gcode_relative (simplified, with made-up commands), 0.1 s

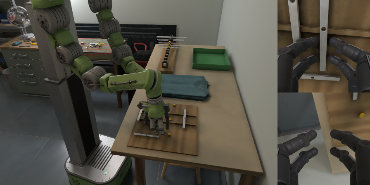R 620 -261 163, 19 0 -98, -1 100 0, 22, tips 18 -19 146, 18 19 147, -18 19 147, -18 -19 146. L 513 -91 29, -1 1 -100, 97 24 -1, 18, tips 18 17 147, 18 -17 147, -18 -17 147, -18 17 146. Base. Camera 834 -949 827, -35 76 -54, 92 39 -4

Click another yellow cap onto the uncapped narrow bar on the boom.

T1 G91 G1 X0.0 Y0.0 Z0.0 A0.0 B0.0 C0.0 S22.5
T2 G91 G1 X0.0 Y0.0 Z0.0 A0.0 B0.0 C0.0 S18.6
